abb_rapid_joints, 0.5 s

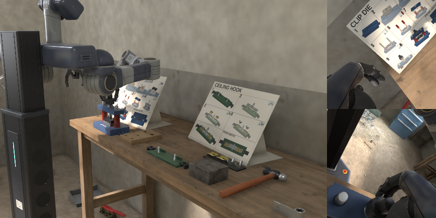R joints -7 94 -87 52 129 -97 -92, 412 111 161, 0 2 -100, -91 42 0, 33, tips 15 22 124, 24 70 125, 6 71 126, -11 42 56, -22 42 51. L joints 85 79 -58 86 93 -87 -26, 448 449 203, 0 0 -100, -91 42 0, 70, tips 15 -4 125, 24 -89 126, 7 -89 126, -10 -40 66, -22 -39 59. Torso joints 522. Base. Camera -814 -1274 526, 75 63 -22, 64 -77 0
T_ROB_R: MoveAbsJ [-6.7,94.3,-87.1,52.0,128.8,-96.7,-92.4], vmax, fine, tool0;
T_ROB_R: g_MoveTo 33.5;
T_ROB_R: Set_thumb [14.6,21.6,124.2];
T_ROB_R: Set_index [23.8,69.6,125.1];
T_ROB_R: Set_middle [5.8,70.6,125.6];
T_ROB_R: Set_ring [-10.5,42.5,55.9];
T_ROB_R: Set_little [-21.9,41.8,50.6];
T_ROB_L: MoveAbsJ [84.7,79.3,-58.3,86.3,93.0,-87.0,-26.0], vmax, fine, tool0;
T_ROB_L: g_MoveTo 70.5;
T_ROB_L: Set_thumb [14.9,-3.8,124.6];
T_ROB_L: Set_index [24.1,-89.4,125.6];
T_ROB_L: Set_middle [6.6,-89.3,125.6];
T_ROB_L: Set_ring [-10.1,-40.0,66.3];
T_ROB_L: Set_little [-21.8,-39.4,59.3];
Set_torso [522.3];
Set_base [0.0,0.0,0.0];

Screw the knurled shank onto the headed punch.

T_ROB_R: MoveAbsJ [-6.4,92.8,-87.3,52.7,127.7,-95.8,-92.9], vmax, fine, tool0;
T_ROB_R: g_MoveTo 18.6;
T_ROB_R: Set_thumb [17.1,52.3,114.2];
T_ROB_R: Set_index [21.9,54.9,121.0];
T_ROB_R: Set_middle [5.5,54.8,120.2];
T_ROB_R: Set_ring [-10.7,42.7,55.8];
T_ROB_R: Set_little [-21.4,41.8,50.4];
T_ROB_L: MoveAbsJ [84.6,79.3,-58.4,86.2,93.0,-87.0,-26.0], vmax, fine, tool0;
T_ROB_L: g_MoveTo 70.8;
T_ROB_L: Set_thumb [14.9,-3.9,124.6];
T_ROB_L: Set_index [24.0,-89.9,125.5];
T_ROB_L: Set_middle [6.6,-89.1,125.6];
T_ROB_L: Set_ring [-10.2,-39.9,66.2];
T_ROB_L: Set_little [-20.8,-39.5,58.6];
